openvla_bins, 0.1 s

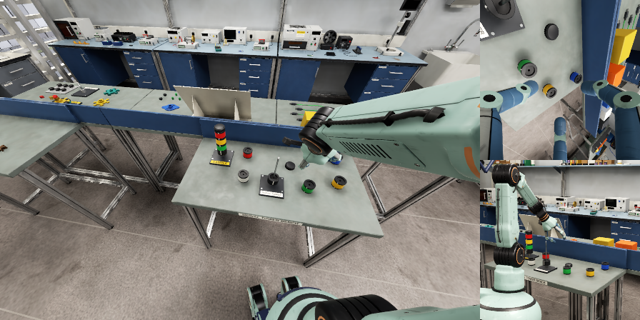R 263 -15 564, 36 18 91, 70 -70 -14, 66, tips 0 -41 147, 35 20 147, -35 20 147. Base. Camera 1501, 0 -67 -74

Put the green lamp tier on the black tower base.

134 141 143 117 127 124 119 128 128 128 128 128 128 128 128 128 128 128 128
